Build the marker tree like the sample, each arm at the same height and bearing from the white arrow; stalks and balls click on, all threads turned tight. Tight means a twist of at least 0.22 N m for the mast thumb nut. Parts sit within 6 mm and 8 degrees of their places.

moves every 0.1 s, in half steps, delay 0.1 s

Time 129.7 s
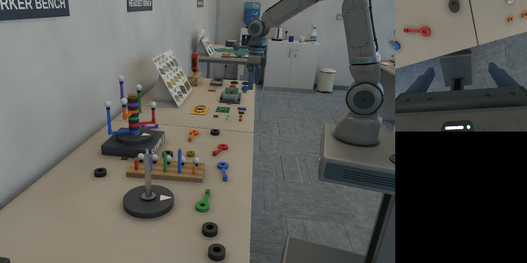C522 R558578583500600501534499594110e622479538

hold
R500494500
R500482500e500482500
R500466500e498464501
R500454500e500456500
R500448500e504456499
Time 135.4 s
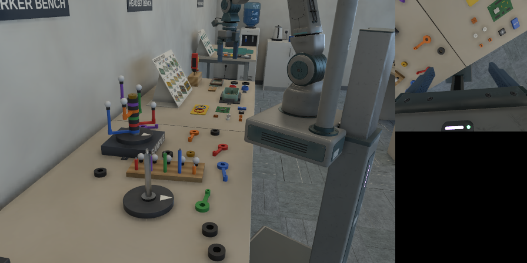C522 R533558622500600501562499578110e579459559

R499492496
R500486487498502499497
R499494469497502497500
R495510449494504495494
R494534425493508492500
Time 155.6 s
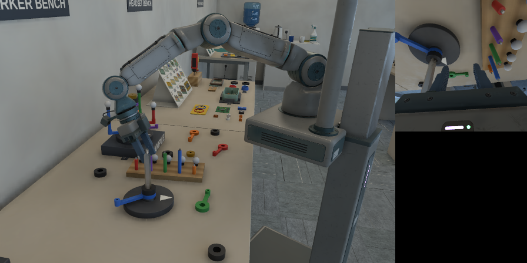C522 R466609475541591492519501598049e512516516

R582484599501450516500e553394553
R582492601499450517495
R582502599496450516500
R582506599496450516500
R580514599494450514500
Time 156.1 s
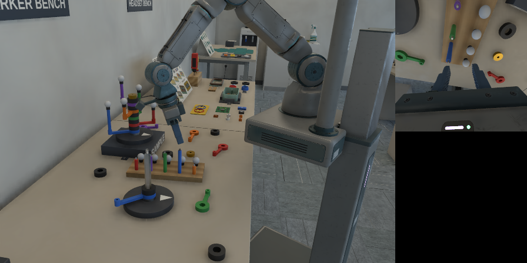C522 R487606502525597507473501596044e526488530

R579520597492452515495
R579528596491452513500
R578536594491452511500
R575544590491454511500
R572548587490458509496
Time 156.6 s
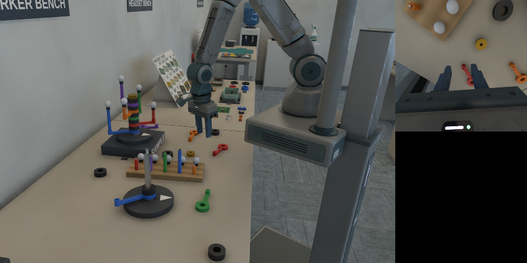C522 R510614531507600506429500570039e539476545

R561552572490464507500
R546552555492472507500
R527542534495482504500
R513530515498492501500
R506516507500498500500
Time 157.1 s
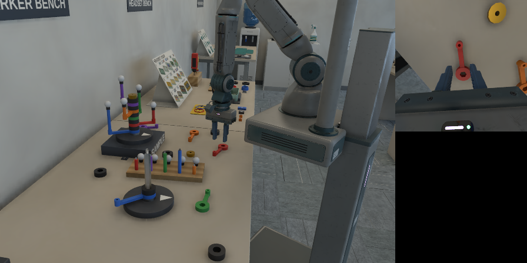C522 R523626546500600500413500549035e533480546

hold
R500500500
hold
hold
R498504499
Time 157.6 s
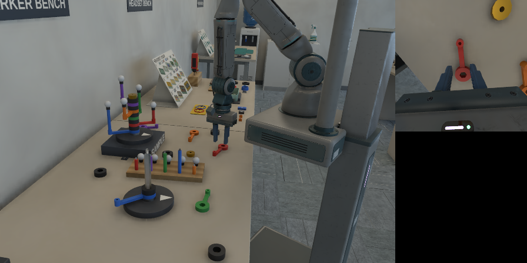C522 R524629546500600500412500548035e531482544

R497508497
R496516495
R494524495
R494530495501498502500
R495532497
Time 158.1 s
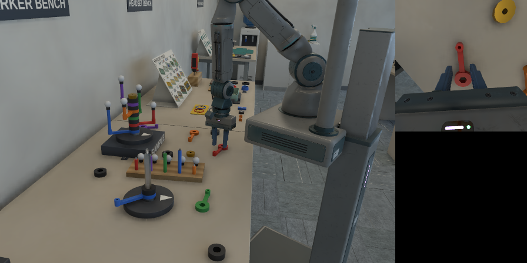C522 R522634545500600500412500548035e526488538

R499526498
R501518502
R501508502
R500502500
hold
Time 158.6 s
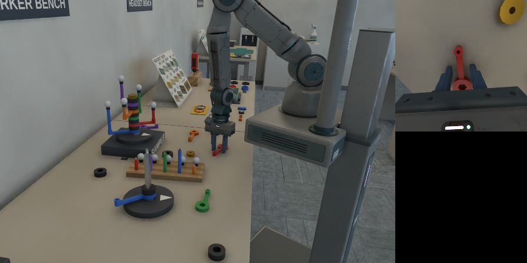C522 R522638545500600500412500548035e522492534

R500500500500500500465
hold
hold
hold
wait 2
R500492500
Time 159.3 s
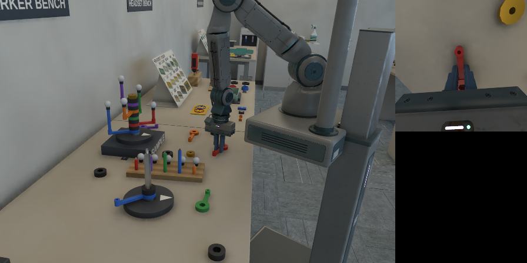C522 R522638545500600500412500548011e522492534

R499482496500498500500
R494468485500488500500
R485460469499474498500
R471454446499454498500
R460450428499436498500
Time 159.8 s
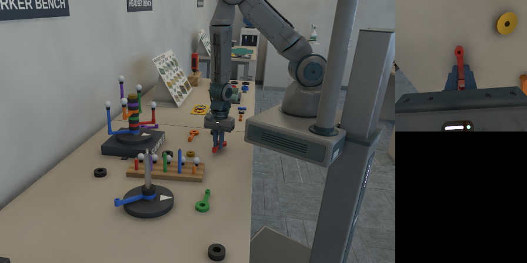C522 R520631540500600500406500535011e530483540

R450448415498424501500
R445450408498418501500
R444452402498416501500
R443452400498414499500
R446450401498414499500
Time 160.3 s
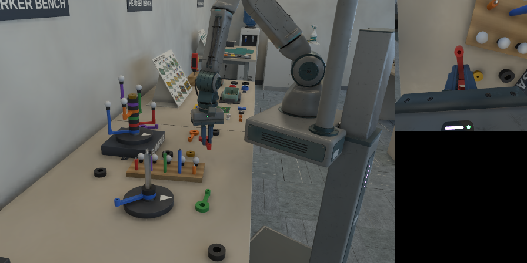C522 R505617516500600500407500462011e532483552

R446450403498414501500
R444450402498414501500
R444452402498414501500
R444452402498414501500
R446450401498414501500
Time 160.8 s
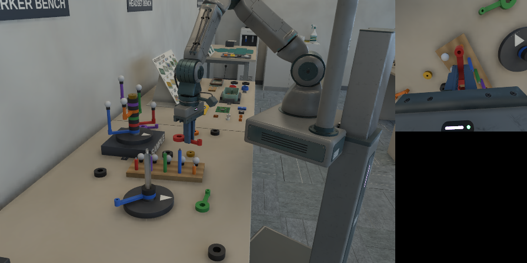C522 R492604492500600500456500410011e525490551

R444450402498414501500
R444452404498416501500
R451460412498424501500
R459468425499434502500
R469482446499452502500
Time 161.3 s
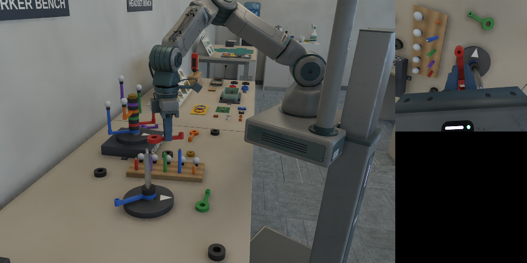C522 R476590464501600500538500407011e514505536

R482494468500470500500
R492502486500486500500
R497506497
hold
hold
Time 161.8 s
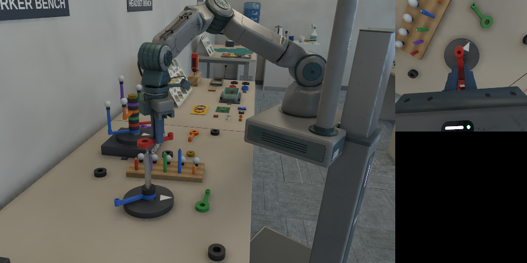C522 R472589458500600500555500417011e513508532

hold
R502502501
R504506501
R505514503
R505522503
R503526503
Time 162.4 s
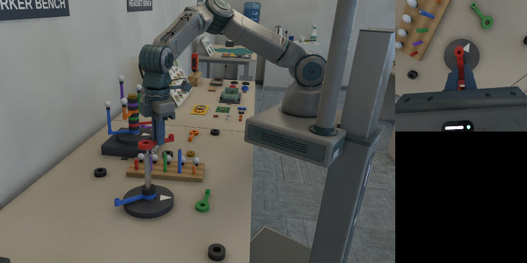C522 R473592458500600500555500416011e512509532

R502530501
R502536499
R502542499
R500556500
R500568500
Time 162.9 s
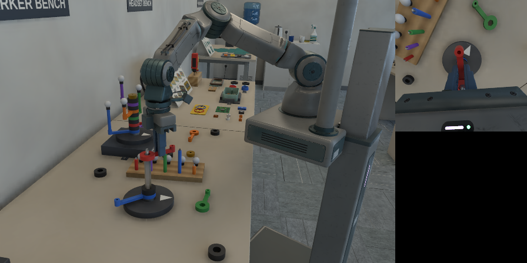C522 R473602458500600500555500417011e510514531

R501576502e484542496
R501574502e484544496
R500562500e489536491
R500546500e494524493
R502526499e497514497
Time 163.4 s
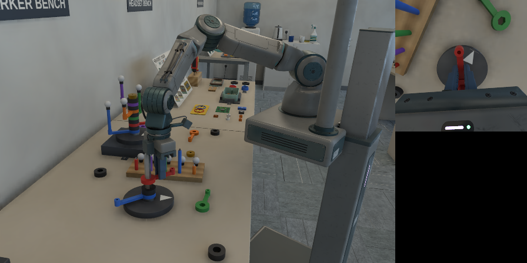C522 R473620458500600500555500417011e507523529

R501512502e498508501
hold
hold
hold
R500500500500500500515
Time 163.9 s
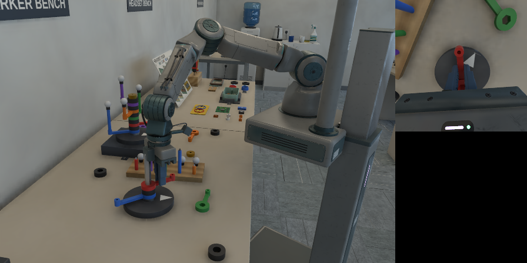C522 R473623458500600500555500417011e506525529

hold
hold
hold
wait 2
R502488499500502500500
R505474496500504500503
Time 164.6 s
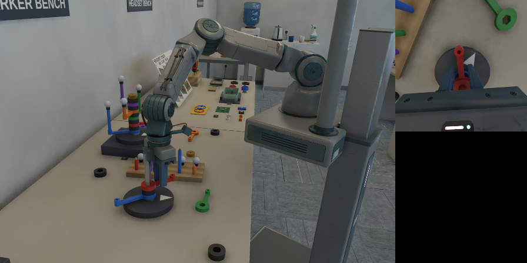C522 R473623458500600500555500416026e506524529

R514466483497510505500
R524468468496520507505
R540482446494532514500
R554498428493544519507
R564512414494550523500e531470409
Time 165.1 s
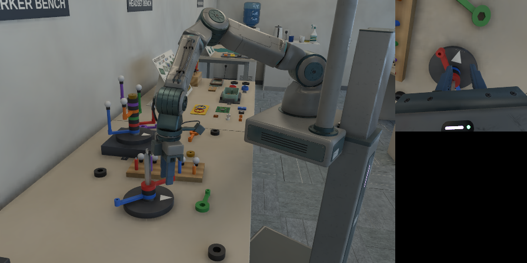C522 R482617447489599496533500406041e511515521

R567520409495554525506e540480388
R569524409497556526500e550494373
R568524407500558527507e560510365
R568524407504558528500e569530360
R567522409506556527504e573548368
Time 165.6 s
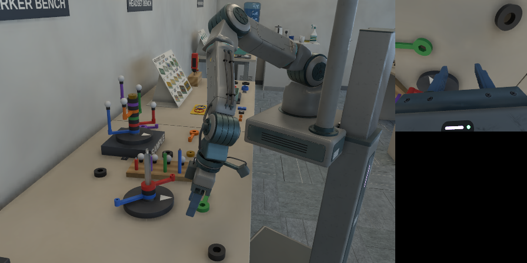C522 R500623421466594507481501402054e526515487

R563520417507550523500
R554518428506542519500
R539514449506532515500
R524508468505520509500
R510504485501508504500
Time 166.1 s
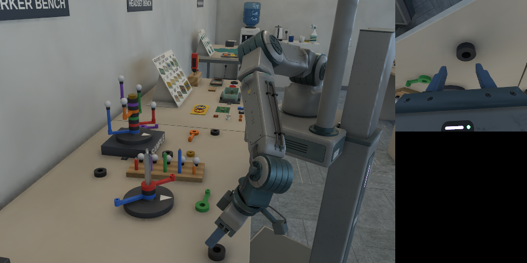C522 R513628404458587526448500414058e542530463

R503500497500502500503
R501498502500500500500
hold
R500500500
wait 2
R497506497
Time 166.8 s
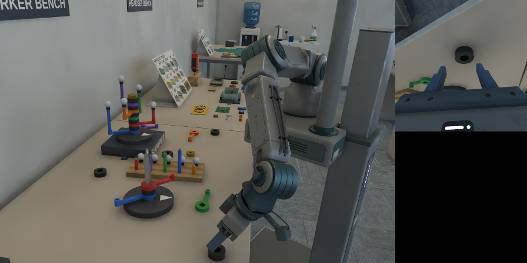C522 R514628404458587526447500415061e543531463

R495514491
R495526491
R496534493
R496530495
R499522498
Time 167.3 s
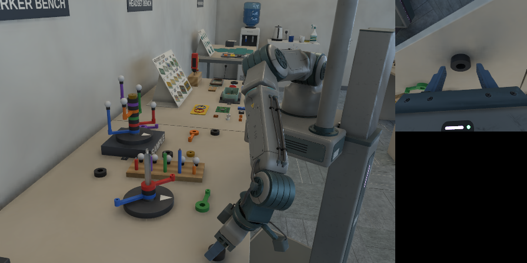C522 R512634401458587527447500415061e544538460

R500512500
hold
hold
R500498500500500500460
R500498500500500500460
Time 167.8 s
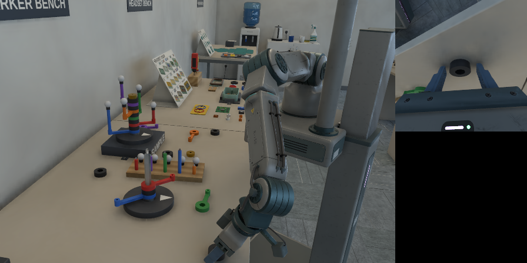C522 R512636401458587527447500415052e544539460

R500500500500500500460
R502500501500500500490
R502500501500500500490
R500500500498500501490
hold
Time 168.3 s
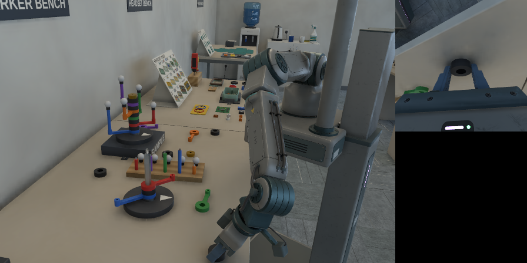C522 R512636401457587526447500415040e544539460

R500500500500500500500
hold
hold
hold
R499490502
R497480503
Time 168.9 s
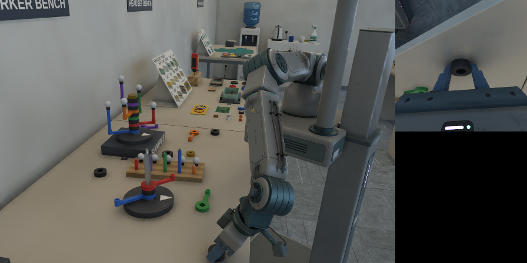C522 R512636401457587526447500415040e544539460

R488462514500506500500
R473446529500514500500
R454432547500522500500
R439426562500528500500e460450547
R429424571500532500500e457454552
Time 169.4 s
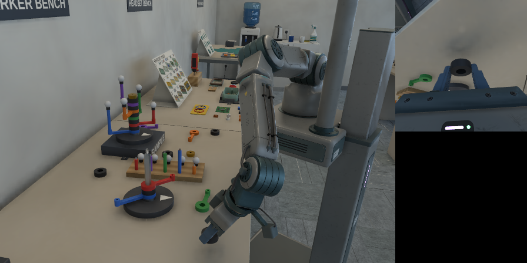C522 R505622409461587531438499422040e538527468

R426426574502534499500e462460553
R426424574502534499500
R427424576500534500500
R425424577500534500500
R425426577502534499500
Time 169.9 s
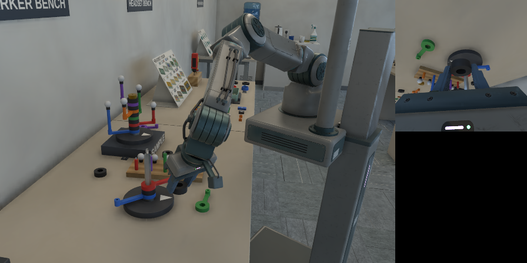C522 R484602430473587541416500445040e529516482

R428432574502532499500
R436442571500528500500
R447462568501520502500
R461482560501512502500
R479498542500506500500
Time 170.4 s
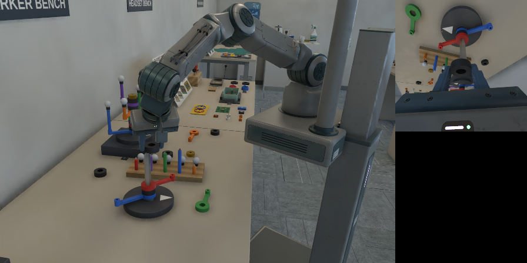C522 R468587448484587547406500467040e524512491

R491504526500502500500
R497504511
hold
hold
R500504500
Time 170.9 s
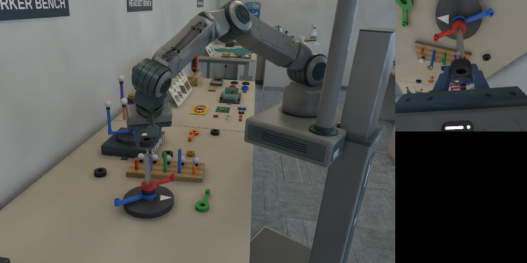C522 R465588454485587547405500469040e523511495

R500510500
R500518500e492514502
R500524500
R500530500
R502536499
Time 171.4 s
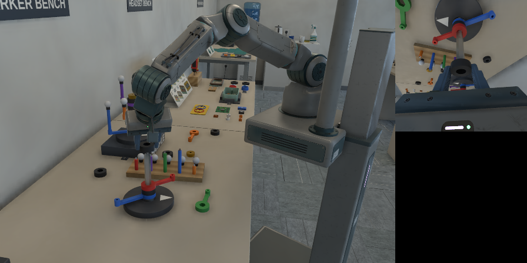C522 R465593454485587548405500470040e521514494

R502546499
R500556500
R500570500
R500578500
R500572500
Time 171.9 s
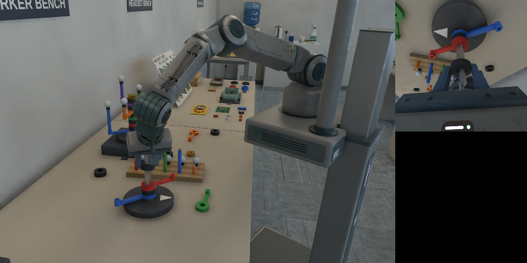C522 R465610454485587548405500470040e519523492

R500558500
R502536499
R502516501
hold
R500500500
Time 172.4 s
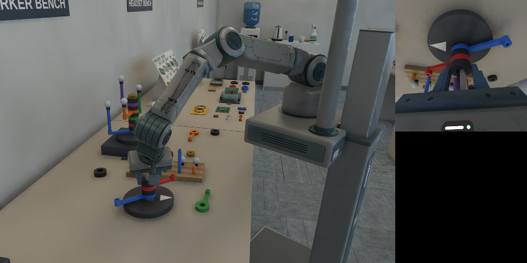C522 R465619454485587547405500469040e518528490

hold
R500500500
hold
hold
R500500500500500500516
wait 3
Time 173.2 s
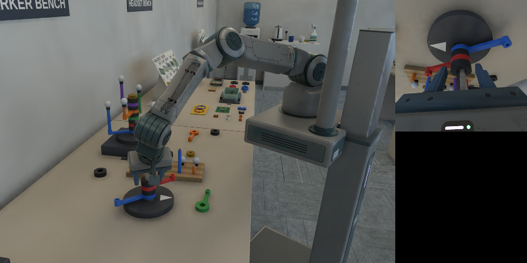C522 R465619454485587548405500469056e518529490

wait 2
R505492488
R510486472
R524484455
R541484450
R563494465500502500500e514484485
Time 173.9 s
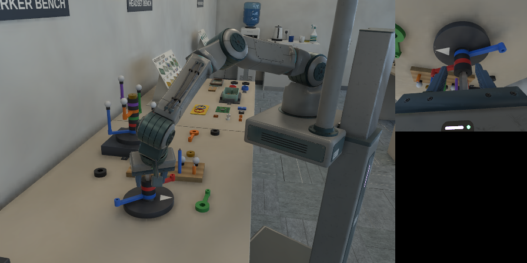C522 R470616445485587547405500470056e522529485

R581510486500502500503e508472500
R596528513500502500500
R607538529
R602536534500504500500
R589532532
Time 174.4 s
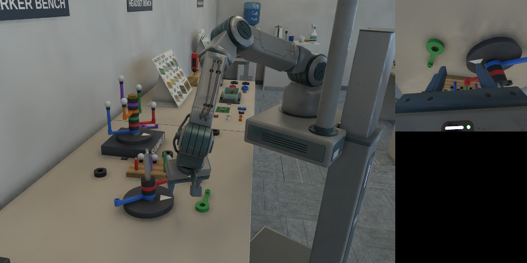C522 R493622447485587548404499471059e524521486

R565524522
R542516515501502498500
R519508507
hold
hold
